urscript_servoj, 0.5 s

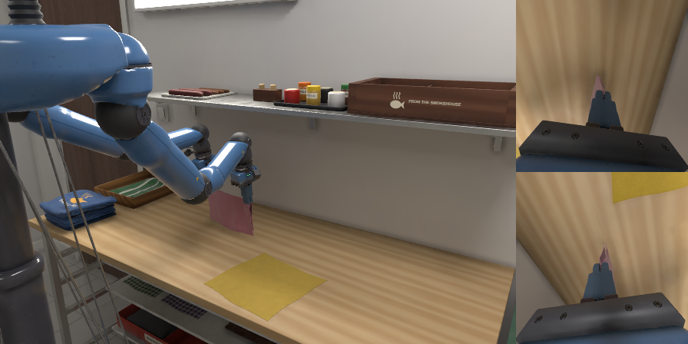R joints -9 39 68 -3 -100 -67, 675 -128 161, 13 -3 -99, -96 24 -13, 2. L joints -10 53 41 1 -87 -95, 734 103 159, 13 -3 -99, 96 -26 14, 2. Torso joints 736. Base. Camera -516 -936 724, 80 51 -30, 53 -85 -2
servoj([-0.1649, 0.6866, 1.1889, -0.0492, -1.7491, -1.1698]) # right
rq_move(249) # right
servoj([-0.1671, 0.9318, 0.7167, 0.0103, -1.5118, -1.6657]) # left
rq_move(249) # left
set_torso([0.736])
set_base([0.000, 0.000, 0.0000])

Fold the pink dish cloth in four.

servoj([-0.1597, 0.4979, 1.4930, -0.1689, -1.7520, -1.0013]) # right
rq_move(251) # right
servoj([-0.2194, 0.8788, 0.7943, 0.0722, -1.3834, -1.8296]) # left
rq_move(253) # left
set_base([0.000, 0.000, 0.0005])
